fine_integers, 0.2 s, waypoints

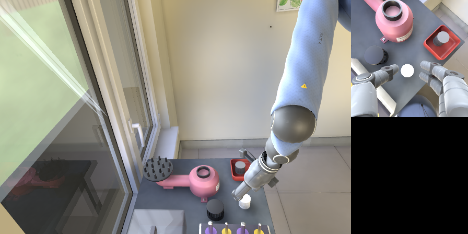R 591 -408 850, 25 -28 -93, -74 -67 0, 53, tips 0 -39 176, 15 37 178, -15 37 178. Base. Camera 701 139 1510, 14 -83 -54, -99 -10 -11
59098,-40835,85047,26903,-11905,5166,5329,0,-3858,17638,1517,3697,17835,-1517,3744,17818,0,0,0

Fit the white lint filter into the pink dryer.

59020,-40039,85047,26967,-11936,5075,5279,0,-3870,17636,1517,3710,17828,-1517,3703,17827,11,3,7
